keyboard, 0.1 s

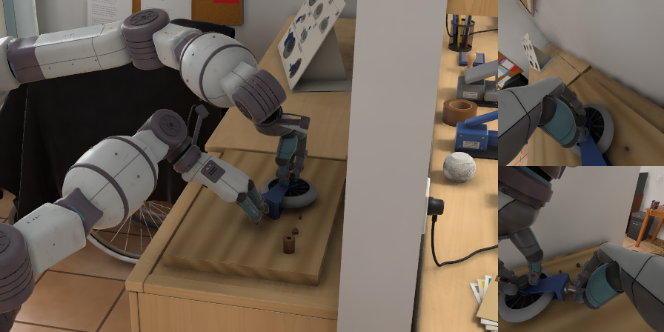R 10 855 1516, 44 82 37, 63 0 -77, 4, tips 22 44 153, 30 67 154, 6 70 154. L 88 826 1614, -1 100 0, -42 0 -91, 20, tips 20 -39 152, 30 -80 154, 6 -77 153. Camera 916, 0 45 90, 100 0 0

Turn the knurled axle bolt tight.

R> x4 L> a1 e10 x15 thumb 0 -1 0 index 0 3 -1 middle 0 2 0
